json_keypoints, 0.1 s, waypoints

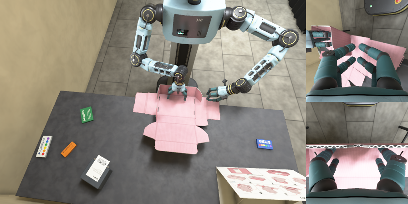R 353 -28 775, 14 -1 -99, -1 100 -1, 96, tips 18 -56 131, 19 56 131, -19 56 131, -19 -56 131. L 355 180 808, -3 -67 -74, 3 74 -67, 6, tips 18 11 129, 19 -11 128, -19 -11 129, -19 8 128. Base. Camera 961 -89 1807, -47 -8 -88, -12 99 -3
{"right": {"points": [336.3, -26.2, 893.7, 352.9, -85.4, 775.6, 352.2, 30.1, 774.1], "thumb": [18.2, -55.8, 131.4], "index": [18.6, 55.9, 131.0], "middle": [-18.6, 56.5, 131.4], "ring": [-18.6, -55.9, 131.1]}, "left": {"points": [358.7, 260.6, 897.2, 355.7, 189.6, 799.6, 355.0, 170.3, 817.2], "thumb": [18.5, 11.0, 129.5], "index": [18.6, -11.3, 128.3], "middle": [-18.6, -10.5, 128.7], "ring": [-18.6, 7.7, 128.4]}, "base": [0.0, 0.0, 0.000]}

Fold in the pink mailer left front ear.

{"right": {"points": [366.8, -26.5, 896.4, 383.9, -86.6, 778.6, 383.1, 29.4, 776.5], "thumb": [18.6, -55.1, 131.1], "index": [18.6, 56.9, 130.9], "middle": [-18.6, 56.6, 131.4], "ring": [-18.6, -55.6, 130.7]}, "left": {"points": [358.1, 260.7, 897.0, 355.6, 187.5, 801.4, 355.2, 172.7, 814.8], "thumb": [18.5, -13.6, 113.2], "index": [18.6, 22.5, 103.0], "middle": [-18.6, 22.0, 102.4], "ring": [-18.6, -24.9, 101.6]}, "base": [0.1, 0.3, 0.000]}
